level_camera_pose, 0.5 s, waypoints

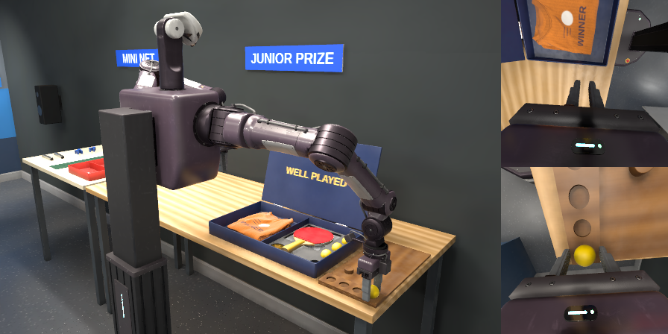R 349 673 1054, 0 100 0, 69 0 72, 55. L -117 443 1594, 5 100 -4, -69 0 -73, 16. Base. Camera 1500, 0 27 96, 100 1 0
R587668514500600500569500572055 L471611648505600496431500427016 B500500500

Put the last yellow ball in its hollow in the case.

R587668514500600500569500572048 B500499500
